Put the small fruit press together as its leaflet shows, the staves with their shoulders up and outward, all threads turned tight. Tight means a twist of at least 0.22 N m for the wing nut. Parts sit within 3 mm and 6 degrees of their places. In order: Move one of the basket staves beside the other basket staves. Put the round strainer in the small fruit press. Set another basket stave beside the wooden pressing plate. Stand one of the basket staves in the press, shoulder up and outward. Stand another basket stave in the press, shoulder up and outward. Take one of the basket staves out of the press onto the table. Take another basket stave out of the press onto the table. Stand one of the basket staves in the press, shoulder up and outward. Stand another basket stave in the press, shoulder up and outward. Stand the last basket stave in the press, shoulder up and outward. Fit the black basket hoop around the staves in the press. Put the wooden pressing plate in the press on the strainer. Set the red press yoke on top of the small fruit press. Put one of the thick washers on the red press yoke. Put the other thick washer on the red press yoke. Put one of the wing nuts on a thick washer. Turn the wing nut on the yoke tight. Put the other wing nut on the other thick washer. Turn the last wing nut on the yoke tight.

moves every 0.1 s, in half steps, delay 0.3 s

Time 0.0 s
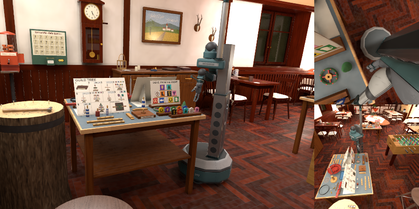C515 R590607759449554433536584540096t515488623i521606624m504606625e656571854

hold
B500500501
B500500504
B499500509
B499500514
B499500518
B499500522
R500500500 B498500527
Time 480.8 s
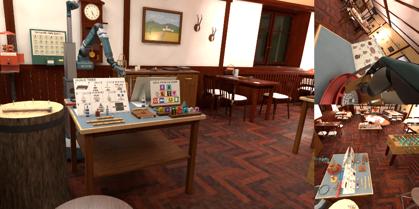C515 R415587836512595473593479470011t515529624i515565626m507545562e347463876

hold
hold
hold
R502510499
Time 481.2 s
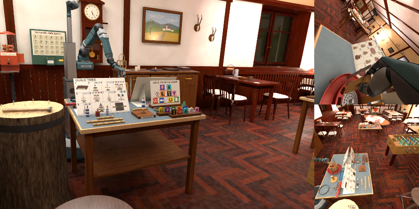C515 R416587836513595472593479471011t515529624i515565626m507545562e347463876

R503522496
R504526496
R504522496
R504516496
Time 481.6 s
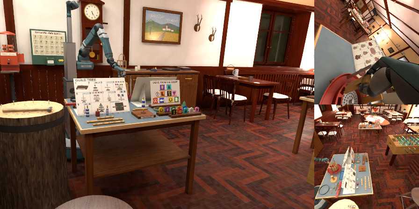C515 R416588836513595472593479471011t515529624i515565626m507545562e348465875

R505512493
hold
hold
R502500504
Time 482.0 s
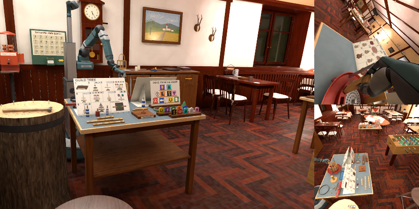C515 R417593835512595472593479470011t515529624i515565626m507545562e351468873

R503500505
R502502504
R499502503
R495502503
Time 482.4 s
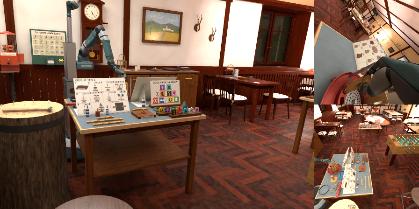C515 R417594835512595472593479471011t515529624i515565626m507545562e351468873

R490500503
R492502502
R496504502
R500504500
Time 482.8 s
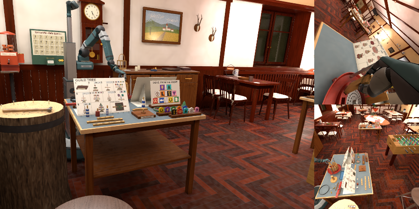C515 R417594835513595472593479471011t515529624i515565626m507545562e351468873

R502504499
R505504488504500507500
R509506478504500513500
R511504477504500513500t501510498i501490497
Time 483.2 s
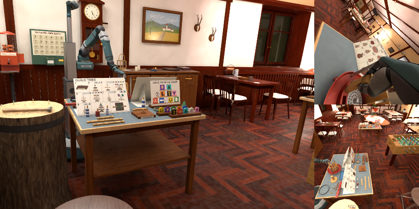C515 R416595836513595472593479471011t515529624i515565626m507545562e352469873

R510504484505500511500t501509498i501491497
R506502490504500507500
R504502494502500504500
hold
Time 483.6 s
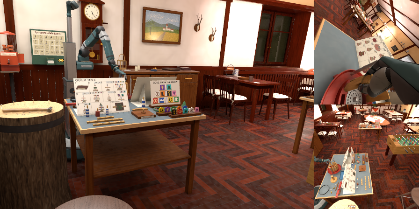C515 R418596832505597475595488470011t515529624i515565625m507545562e352470872

hold
hold
R499504498501500502500
R501506497503500505500t501507498i501493498
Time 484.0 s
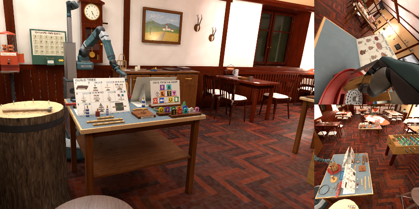C515 R419596831502597477595491470011t515529624i515565625m507545562e352470871

R501504497t500502500i500498500
Rt500499500i500501500
Rt500497500i500503500
R500500500
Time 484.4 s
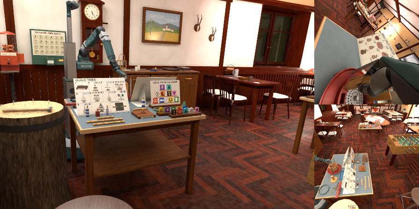C515 R419597831500597478595493470012t515529624i515565625m507545562e353471871

Ri500502500
Rt500498500m500499502
Rt500499500m500498507
Rm500498507
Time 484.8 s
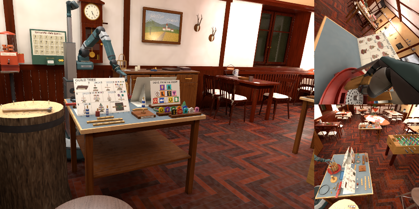C515 R419597831500597478595493470016t515526624i515568625m507545562e353471871

Rm499499507
Rm499500505
R500496500m499500504
R501480502m500500502
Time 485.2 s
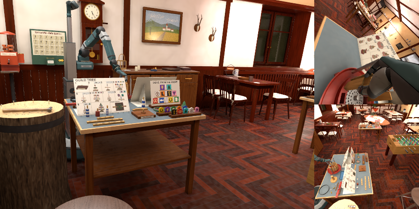C515 R419597831500597478595493470016t515525624i515569625m507543569e353471871

R503460505t500498500i500502500m500501502
R516444510502498499500
R534438514503496501500i500501500
R558440523504496500500m500500501
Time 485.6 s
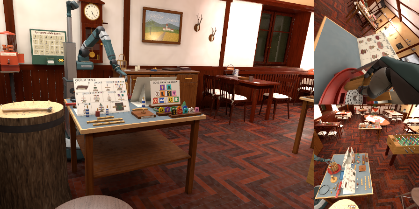C515 R419594831500598478595493470016t515525624i515569625m506543573e351468873

R575446530509496500500
R582448535509496500500
R582450540509496500500
R579450543508496498500
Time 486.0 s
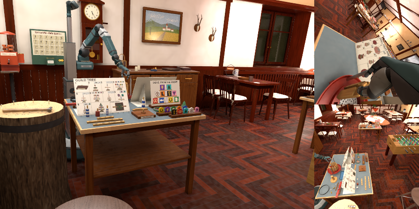C515 R428582835501598481596494472019t514523624i515571625m506544574e349464878

R581450547508496498500
R580452550507494501500
R577452551507494501500
R575452552506496499500
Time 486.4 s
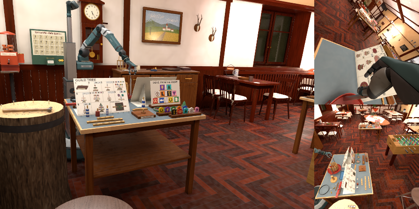C515 R445571844501599487597496475019t514523624i515571625m506543574e353466882

R575452557506496499500
R572454560507496501500
R570454561507496501500
R561460555507496501500
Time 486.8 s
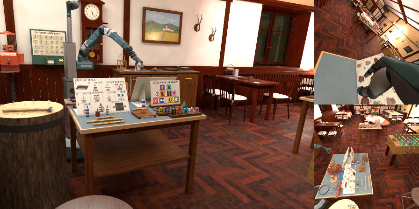C515 R461560855501600492598498478019t514523624i515571625m506543574e358469886

R550468547
R528480529
R510492511502500499500
hold
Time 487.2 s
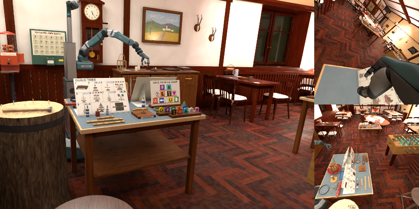C515 R475551867499600497598500481019t514523624i515571625m506543574e364475890

hold
hold
B503500496
B509500487
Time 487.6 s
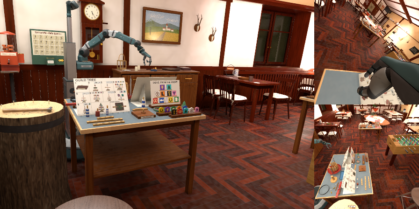C515 R477550869499600498598500481019t515523624i515571625m506543574e365475890

B517500476
B524499466
R502502499 B530499458
B535498451
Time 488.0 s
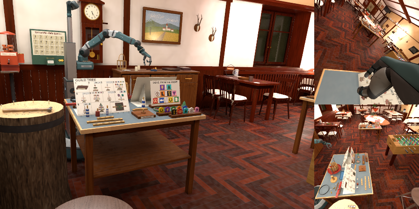C515 R478549866500600498598500479019t515523624i515571625m506543574e368475889

R499500498 B540498443
B545497436
R501502497500500500500 B549497431
B552496426
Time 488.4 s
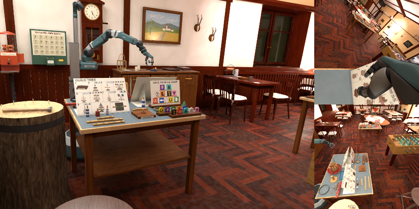C515 R485550845499600498594500466019t515523624i515571625m506543574e379475883

B555496423
B557496420
B557496420
B557495419
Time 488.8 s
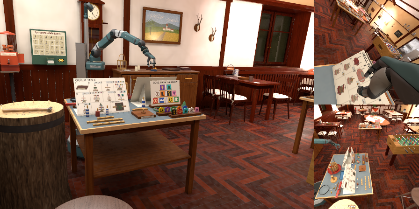C515 R489550812499600498584500446019t515523624i515571625m506543574e394475871

B557496420
B554496424
B552496427
B548496432
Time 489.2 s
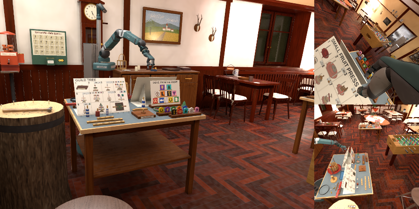C515 R485550774498600499569500427019t515523624i515571625m506543574e407475855

B545497438
B539497446
R499498503 B534498453
B528498461
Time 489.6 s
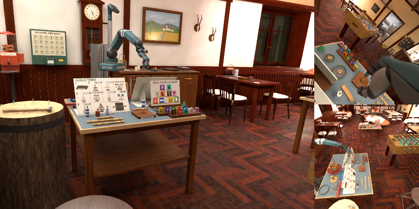C515 R474550742498600499551500414019t515523624i515571625m506543574e416475839

B522499470
R500498500 B516499479
R501498502 B509499488
R502500504
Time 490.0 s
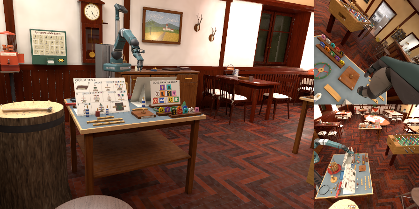C515 R464550724498600499539500408019t515523624i515571625m506543574e419475828

R499498503
hold
hold
hold
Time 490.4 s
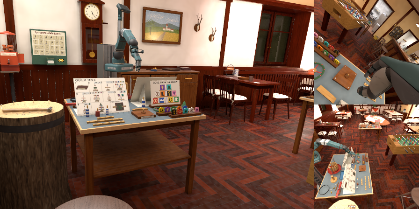C515 R463550720498600499537500407019t515523624i515571625m506543574e420475827

hold
hold
hold
hold
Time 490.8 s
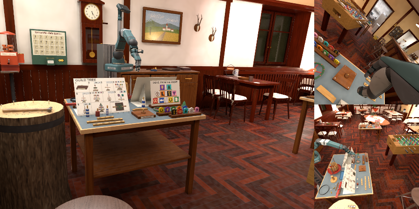C515 R462550720498600499537500407019t515523624i515571625m506543574e420475826

R503524492 B500500500
R506552481
R510578471
R510590466
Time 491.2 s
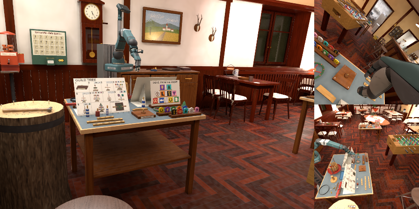C515 R462550720498600499537500407019t515523624i515571625m506543574e420476826

R509596469
R507598474
R505602482
R502602490
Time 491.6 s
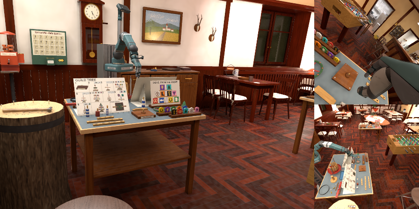C515 R464567714498600500537501407019t515523624i515571625m506543574e423490818

R498602501
R494600510
R490600521
R487598529
